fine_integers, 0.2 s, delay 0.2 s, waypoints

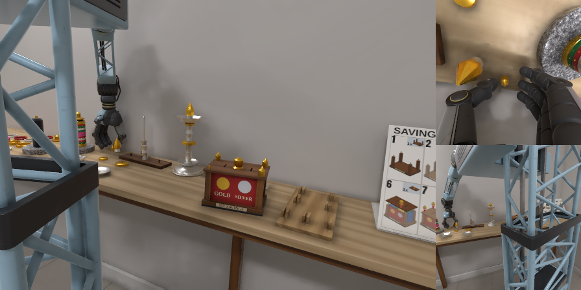R 904 282 34, 14 4 -99, 19 98 7, 40, tips 0 -33 176, 30 31 178, 0 31 178, -30 31 178. Base. Camera -333 -328 363, 97 7 -23, 9 -99 6
90352,28192,3431,2930,29952,840,4013,0,-3281,17581,3034,3070,17836,0,3063,17781,-3034,3101,17805,0,0,0

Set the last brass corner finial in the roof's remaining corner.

90356,28152,2115,2924,29917,857,4014,0,-3296,17575,3034,2998,17830,0,3072,17774,-3034,3109,17798,93,0,4
